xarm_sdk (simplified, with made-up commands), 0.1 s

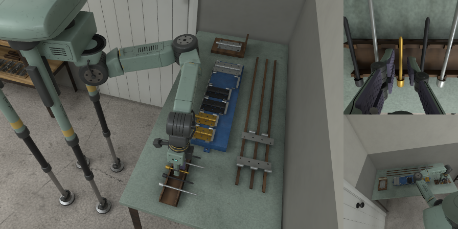R 599 -282 36, 0 0 -100, -14 -99 0, 20. Base. Camera 655 -766 869, -11 66 -75, 99 16 0
arm.set_servo_cartesian([599.1, -281.6, 36.5, -179.8, 0.1, -8.2])
arm.set_gripper_position(141)
base.move(0.0, 0.0, 0.0)

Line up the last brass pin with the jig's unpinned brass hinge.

arm.set_servo_cartesian([599.0, -281.8, 36.7, -179.8, 0.1, -8.2])
arm.set_gripper_position(0)
